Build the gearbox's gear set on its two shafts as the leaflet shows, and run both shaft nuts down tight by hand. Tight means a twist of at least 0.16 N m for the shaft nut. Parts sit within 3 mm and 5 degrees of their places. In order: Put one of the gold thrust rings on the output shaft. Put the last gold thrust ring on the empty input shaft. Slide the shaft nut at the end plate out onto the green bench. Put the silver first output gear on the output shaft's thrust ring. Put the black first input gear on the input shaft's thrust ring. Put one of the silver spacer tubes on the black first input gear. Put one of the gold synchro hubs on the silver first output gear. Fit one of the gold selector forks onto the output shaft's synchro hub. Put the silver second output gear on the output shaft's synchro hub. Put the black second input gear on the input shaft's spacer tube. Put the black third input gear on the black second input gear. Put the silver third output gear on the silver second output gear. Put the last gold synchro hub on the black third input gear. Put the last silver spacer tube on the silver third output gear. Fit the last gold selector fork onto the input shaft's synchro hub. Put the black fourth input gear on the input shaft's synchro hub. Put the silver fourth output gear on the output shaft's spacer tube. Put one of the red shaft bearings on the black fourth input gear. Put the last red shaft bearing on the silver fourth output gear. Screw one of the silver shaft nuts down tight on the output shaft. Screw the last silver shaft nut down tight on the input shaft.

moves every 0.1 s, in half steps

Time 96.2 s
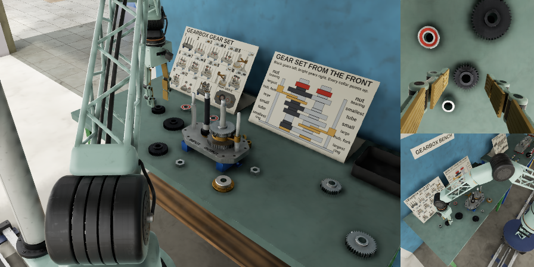C534 R455687593501600498432499427075e458537495

R493526509
R498512502
hold
hold
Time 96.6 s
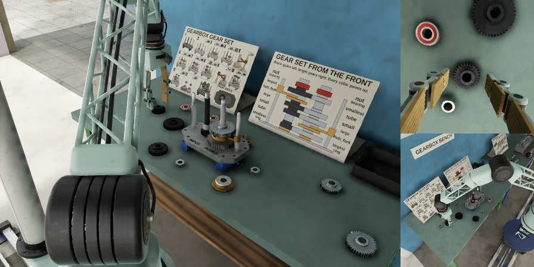C534 R455689594500600500432500426075e458539496

hold
R500520500
R500536500
R500540500
